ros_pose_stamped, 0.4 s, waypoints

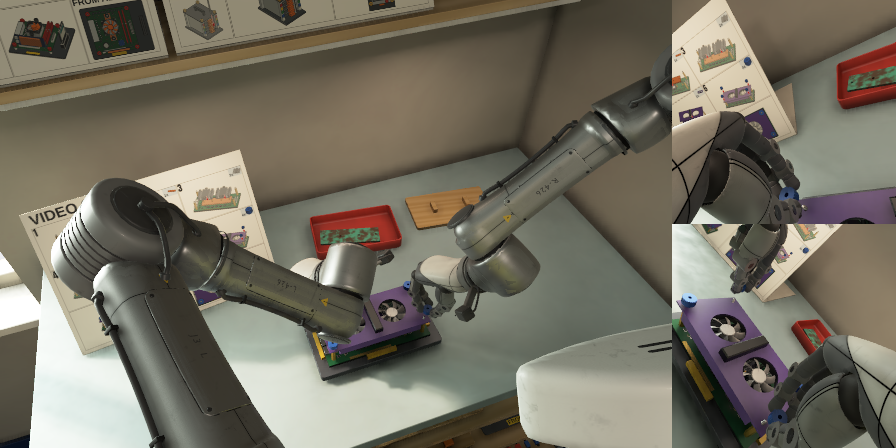R 524 -95 922, 0 -1 -100, 90 44 0, 6, tips 17 40 133, 26 65 135, 6 61 134, -11 46 60. L 602 100 925, 0 -1 -100, -90 -43 1, 7, tips 17 -40 133, 25 -63 135, 6 -62 135, -11 -46 60. Base. Camera 33 223 1734, 67 -19 -72, -31 -95 -3
right_pose: {position: {x: 0.5244, y: -0.0950, z: 0.9220}, orientation: {x: 0.531, y: 0.847, z: -0.004, w: 0.004}}
right_gripper: {position: 0.0059}
right_thumb: {thumb_x: 0.0170, thumb_y: 0.0405, thumb_z: 0.1332}
right_index: {index_x: 0.0259, index_y: 0.0646, index_z: 0.1352}
right_middle: {middle_x: 0.0063, middle_y: 0.0606, middle_z: 0.1338}
right_ring: {ring_x: -0.0111, ring_y: 0.0464, ring_z: 0.0605}
left_pose: {position: {x: 0.6022, y: 0.0999, z: 0.9246}, orientation: {x: 0.845, y: -0.534, z: 0.002, w: 0.007}}
left_gripper: {position: 0.0066}
left_thumb: {thumb_x: 0.0168, thumb_y: -0.0396, thumb_z: 0.1332}
left_index: {index_x: 0.0253, index_y: -0.0628, index_z: 0.1349}
left_middle: {middle_x: 0.0060, middle_y: -0.0619, middle_z: 0.1349}
left_ring: {ring_x: -0.0107, ring_y: -0.0463, ring_z: 0.0600}
base: {forward: 0.0000, left: 0.0000, turn_left: 0.000}

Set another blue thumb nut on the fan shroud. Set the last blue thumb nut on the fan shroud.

right_pose: {position: {x: 0.5255, y: -0.0899, z: 0.9161}, orientation: {x: 0.468, y: 0.883, z: -0.001, w: -0.002}}
right_gripper: {position: 0.0000}
right_thumb: {thumb_x: 0.0160, thumb_y: 0.0616, thumb_z: 0.1246}
right_index: {index_x: 0.0232, index_y: 0.0510, index_z: 0.1300}
right_middle: {middle_x: 0.0063, middle_y: 0.0537, middle_z: 0.1309}
right_ring: {ring_x: -0.0111, ring_y: 0.0458, ring_z: 0.0607}
left_pose: {position: {x: 0.5987, y: 0.0939, z: 0.9166}, orientation: {x: 0.884, y: -0.468, z: -0.001, w: 0.000}}
left_gripper: {position: 0.0000}
left_thumb: {thumb_x: 0.0163, thumb_y: -0.0560, thumb_z: 0.1267}
left_index: {index_x: 0.0238, index_y: -0.0533, index_z: 0.1314}
left_middle: {middle_x: 0.0065, middle_y: -0.0535, middle_z: 0.1309}
left_ring: {ring_x: -0.0107, ring_y: -0.0456, ring_z: 0.0606}
base: {forward: 0.0000, left: -0.0001, turn_left: -0.001}
